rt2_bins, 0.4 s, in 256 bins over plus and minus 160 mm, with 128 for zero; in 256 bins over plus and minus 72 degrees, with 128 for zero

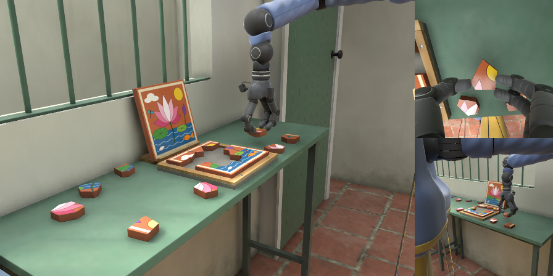R 479 -498 848, 1 1 -100, -75 -66 -1, 43, tips 0 -35 159, 15 30 160, -15 31 160. Base. Camera 753 711 1189, -7 -96 -28, -100 8 -2

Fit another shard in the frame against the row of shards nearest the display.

0 192 175 138 128 128 120 208 128 128 128 128 128 128 128 128 128 128 128 128
